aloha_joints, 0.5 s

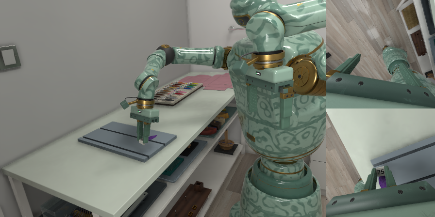R joints 116 16 -108 85 -109 76 16, 603 -29 76, 22 13 -97, 53 -85 1, 22. L joints 28 128 7 132 163 -98 67, 336 334 250, -4 0 -100, 1 -100 0, 110. Torso joints 194. Base. Camera 704 827 490, -21 -92 -33, -96 25 -10
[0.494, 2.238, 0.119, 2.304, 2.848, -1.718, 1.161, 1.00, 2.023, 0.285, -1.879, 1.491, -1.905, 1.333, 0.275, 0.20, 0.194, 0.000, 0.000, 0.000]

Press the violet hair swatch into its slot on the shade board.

[0.493, 2.239, 0.120, 2.304, 2.848, -1.717, 1.162, 1.00, 2.090, 0.674, -1.937, 1.766, -1.968, 1.352, 0.368, 0.00, 0.194, 0.000, 0.000, 0.000]
